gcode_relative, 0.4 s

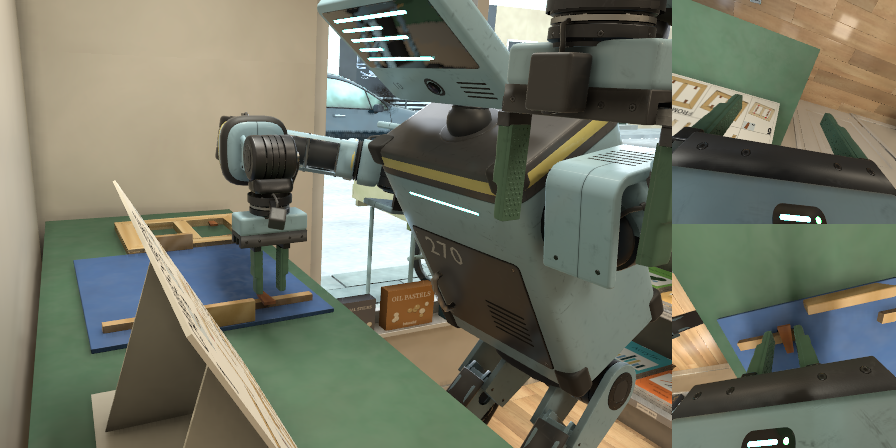R 427 -112 55, -1 0 -100, 100 -4 -1, 28. L 434 441 294, 0 0 -100, 0 100 0, 110. Base. Camera 773 693 388, -49 -84 -25, -87 49 4

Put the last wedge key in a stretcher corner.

T1 G91 G1 X0.4 Y1.2 Z-2.9
